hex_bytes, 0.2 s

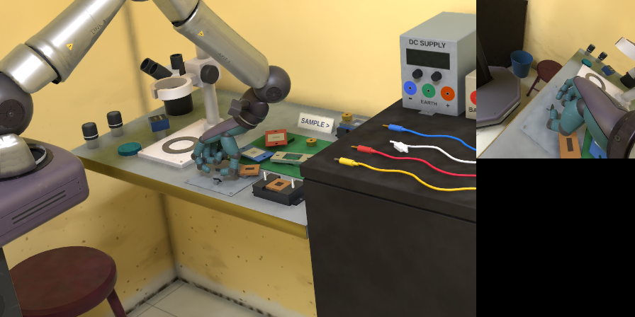R -141 728 1517, -17 97 -19, -88 -6 48, 13, tips 17 27 107, 17 67 108, 6 44 74, -10 40 66, -21 39 59. Camera 742, -5 41 91, 99 13 0

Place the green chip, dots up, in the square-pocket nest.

7F57FF8268037137D3DD2800800800800800800800800800800800800800800800
